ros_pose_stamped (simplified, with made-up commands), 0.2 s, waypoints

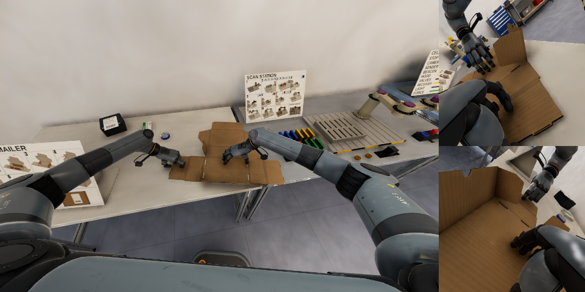R 571 -56 16, 1 3 -100, -2 100 3, 96, tips 17 -12 121, 29 106 123, 6 107 124, -18 107 121. L 528 261 3, 1 -12 -99, -10 99 -12, 28, tips 16 -16 108, 27 -77 109, 6 -44 75, -13 -40 67. Base. Head 4 50. Camera 121 4 667, 65 4 -76, 6 -100 0
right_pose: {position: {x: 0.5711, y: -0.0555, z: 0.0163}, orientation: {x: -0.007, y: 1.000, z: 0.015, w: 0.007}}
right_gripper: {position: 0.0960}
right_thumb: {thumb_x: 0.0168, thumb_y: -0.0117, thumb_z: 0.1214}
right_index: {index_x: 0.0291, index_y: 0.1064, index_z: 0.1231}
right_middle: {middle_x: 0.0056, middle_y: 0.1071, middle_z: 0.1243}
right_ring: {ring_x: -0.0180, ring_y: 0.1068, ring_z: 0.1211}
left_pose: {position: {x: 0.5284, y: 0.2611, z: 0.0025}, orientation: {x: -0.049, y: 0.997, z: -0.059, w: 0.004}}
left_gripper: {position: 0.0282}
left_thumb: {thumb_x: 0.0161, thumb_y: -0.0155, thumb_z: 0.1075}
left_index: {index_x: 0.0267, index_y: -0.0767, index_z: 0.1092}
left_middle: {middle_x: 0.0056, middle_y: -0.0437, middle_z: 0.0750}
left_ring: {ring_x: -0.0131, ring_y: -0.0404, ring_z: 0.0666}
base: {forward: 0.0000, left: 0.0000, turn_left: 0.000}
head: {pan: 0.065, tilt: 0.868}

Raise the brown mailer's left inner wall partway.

right_pose: {position: {x: 0.5700, y: -0.0563, z: 0.0023}, orientation: {x: -0.007, y: 1.000, z: 0.007, w: 0.000}}
right_gripper: {position: 0.0874}
right_thumb: {thumb_x: 0.0171, thumb_y: -0.0081, thumb_z: 0.1222}
right_index: {index_x: 0.0291, index_y: 0.1059, index_z: 0.1235}
right_middle: {middle_x: 0.0056, middle_y: 0.1051, middle_z: 0.1265}
left_pose: {position: {x: 0.5294, y: 0.2534, z: -0.0056}, orientation: {x: -0.049, y: 0.997, z: -0.065, w: 0.000}}
left_gripper: {position: 0.0286}
left_thumb: {thumb_x: 0.0172, thumb_y: -0.0145, thumb_z: 0.1085}
left_index: {index_x: 0.0271, index_y: -0.0767, index_z: 0.1092}
left_middle: {middle_x: 0.0056, middle_y: -0.0436, middle_z: 0.0750}
left_ring: {ring_x: -0.0133, ring_y: -0.0404, ring_z: 0.0667}
